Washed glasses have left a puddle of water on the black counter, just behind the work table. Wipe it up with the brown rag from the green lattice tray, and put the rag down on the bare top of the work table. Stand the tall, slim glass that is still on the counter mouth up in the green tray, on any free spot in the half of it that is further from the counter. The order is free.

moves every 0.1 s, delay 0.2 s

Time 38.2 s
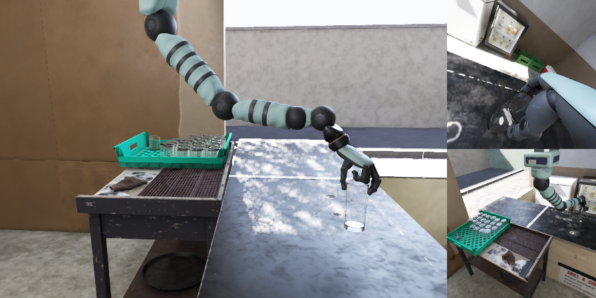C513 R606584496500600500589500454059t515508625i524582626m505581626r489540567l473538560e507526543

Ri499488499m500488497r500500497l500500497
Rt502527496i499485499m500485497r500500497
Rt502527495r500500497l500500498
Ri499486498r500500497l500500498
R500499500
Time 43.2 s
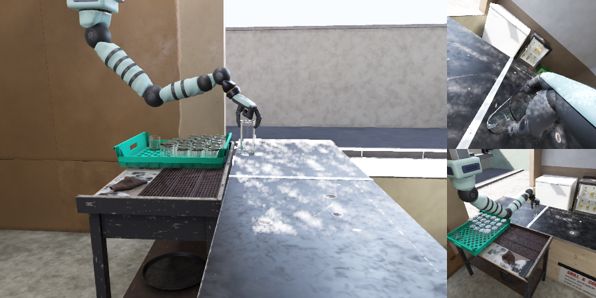C513 R528554621500600500597500475055t515511624i524581625m505580625r488543556l472540551e427525642

B443548500
B443548500
B443548500
B443548500
B444547500
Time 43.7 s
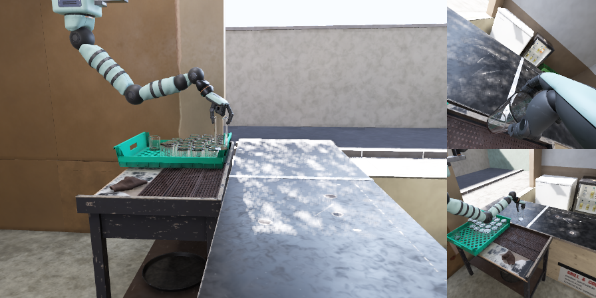C513 R498554650500600500597500475055t515511624i524581625m505580625r488543556l472540551e397525671

B444547500
B445546500
B446545500
B448544500
B449543500
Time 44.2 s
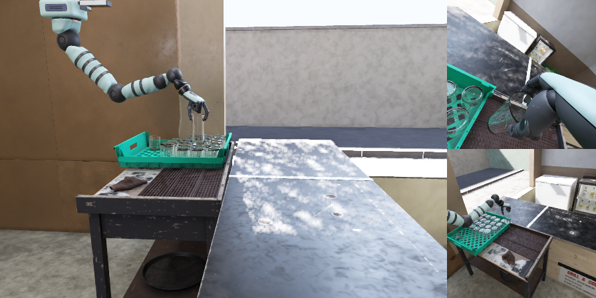C513 R467554681500600500597500475055t515511624i524581625m505580625r488543556l472540551e363525704

B450542500
B452540500
B454539500
B456537500
B458535500
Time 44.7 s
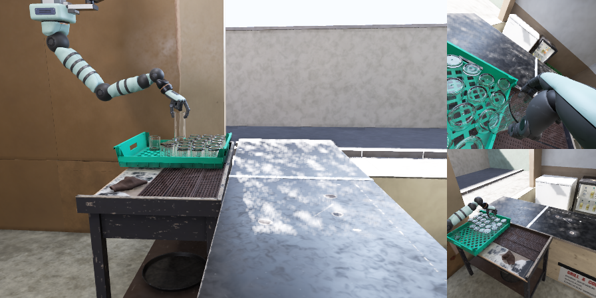C513 R444554704500600500597500475055t515511624i524581625m505580625r488543556l472540551e342525725

B460534500
B462532500
B464530500
B467528500
B470526500
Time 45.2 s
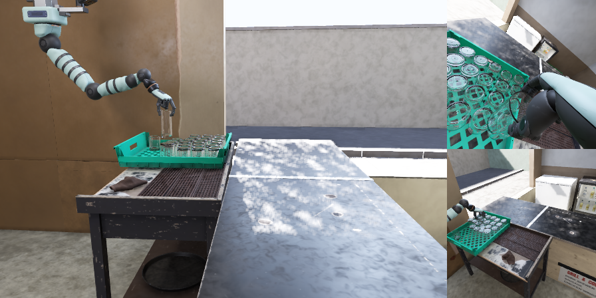C513 R423554724500600500597500475055t515511624i524581625m505580625r488543556l472540551e321525746

B472523500
B475520500
B478518500
B481516500
B484514500
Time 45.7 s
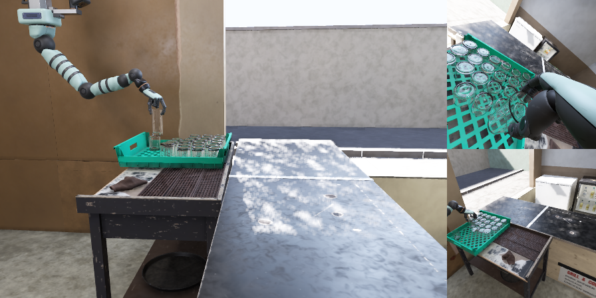C513 R407554739500600500597500475055t515511624i524581625m505580625r488543556l472540551e303525762

B487511500
B490508500
B493506500
hold
hold
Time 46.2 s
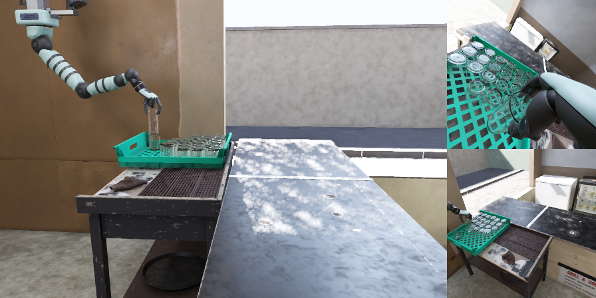C513 R401554745500600500597500475055t515511624i524581625m505580625r488543556l472540551e297525769

hold
hold
hold
R492513501
R485529502
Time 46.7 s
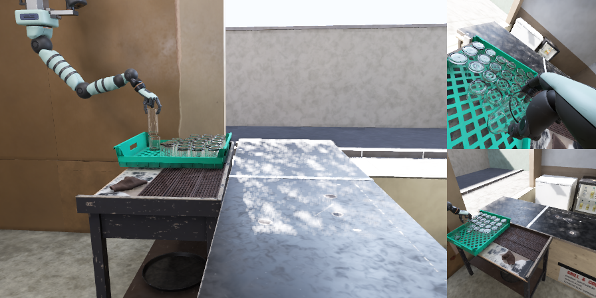C513 R401554745500600500597500475055t515511624i524581625m505580625r488543556l472540551e297525769

R484544503
R491548501
R495547500
R498541500
R501531500
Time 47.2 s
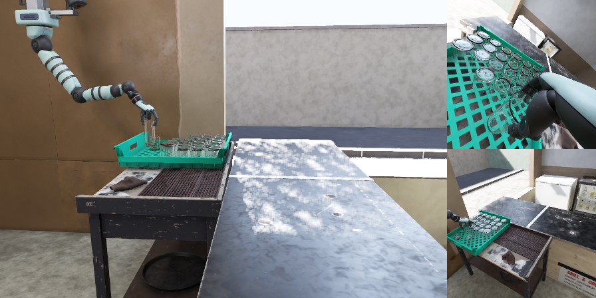C513 R395574746500600500597500475055t515511624i524581625m505580625r488543556l472540551e289531770

R501522500
R500511500
hold
hold
hold
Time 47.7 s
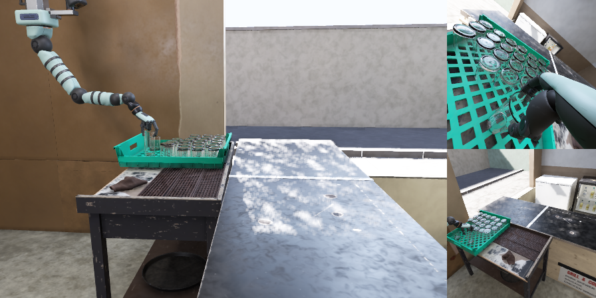C513 R395587746500600500597500475055t515511624i524581625m505580625r488543556l472540551e288533771

hold
hold
R501499500
hold
R501498500
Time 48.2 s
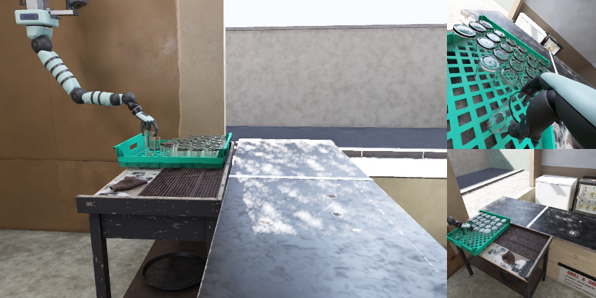C513 R395587746500600500597500475055t515511624i524581625m505580625r488543556l472540551e288533771

hold
hold
R500501500
R500503500
R500504500
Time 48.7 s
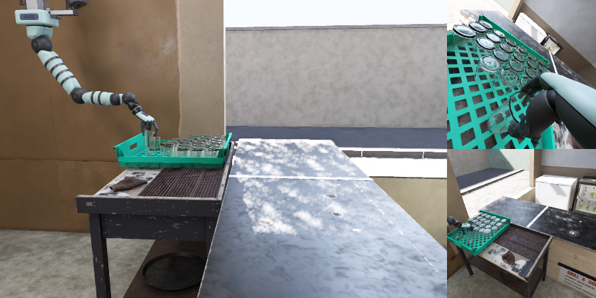C513 R395587746500600500597500475055t515511624i524581625m505580625r488543556l472540551e288533771

R500505500
R501505500
R500506500
R499499500
R498499499
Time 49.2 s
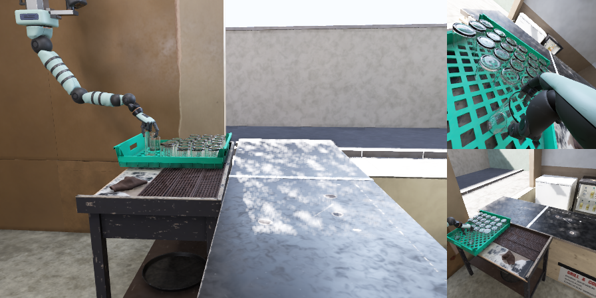C513 R396589746500600500597500475055t516510624i524581625m505580625r488543556l472540551e288532771

hold
hold
hold
hold
Rt501520498i500491499m500491498
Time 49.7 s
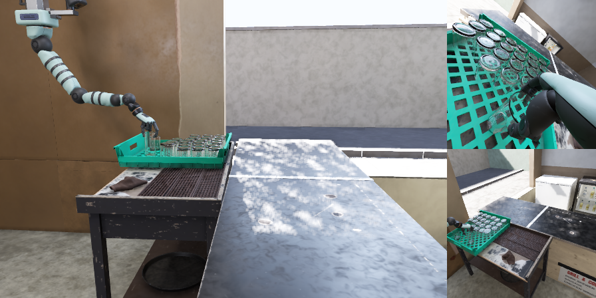C513 R395588746500600500597500475055t516510624i524581625m505580625r488543556l472540551e288532771

Rt500506500i500497500m500497500
Rt500499500i500501500m500501500
hold
Ri500501500m500501500
Rt500499500i500501500m500501500
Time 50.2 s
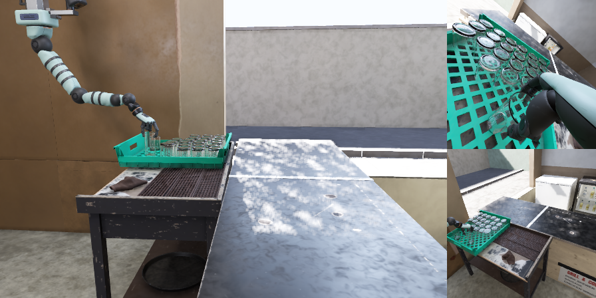C513 R395588746500600500597500475058t516508624i524582625m505581626r488543556l472540551e288532771

Rt500497500i500503500m500503500
Rt500494500i501507500m500507500r500499503l500499503
R500500500t500493500i501509500m500510500r500498506l500499504
Rt499492500i501510500m500511500r500497507l500499505
Rt499494500m500508500r500499506l500499505
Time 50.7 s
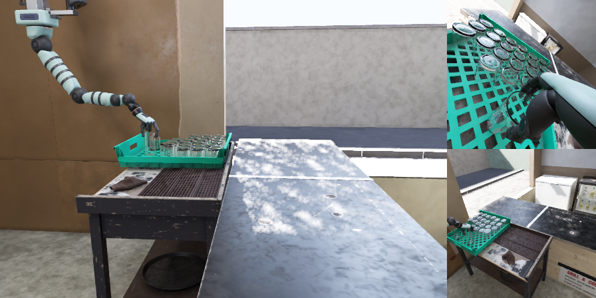C513 R395588746500600500597500475072t516502624i524590625m505588626r488541559l473539553e288532771

Rr500500504l500499504
R500497500t500499500l500499503
R500486500
R499474500r500500501
R497463501500500499500
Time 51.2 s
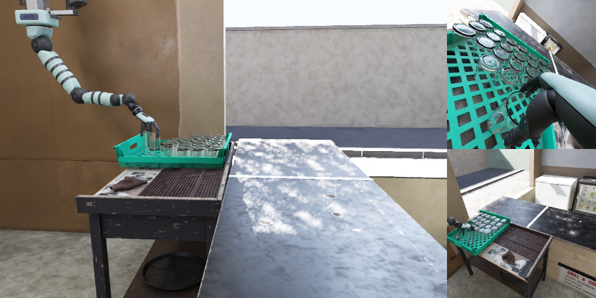C513 R395587746500600500597500475085t515496624i525596625m505596626r489540565l473537559e288532771

R492460502500500498500
R479467505499500495500
R467477508498500494500
R466488508498500495500
R477493506499500497500
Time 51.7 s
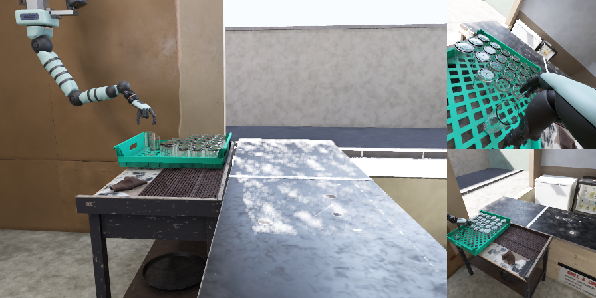C513 R387568748507600498596493474085t515496624i525596625m505596626r489540566l473537559e279539773

R489497503500500499500
hold
hold
R500500500
hold
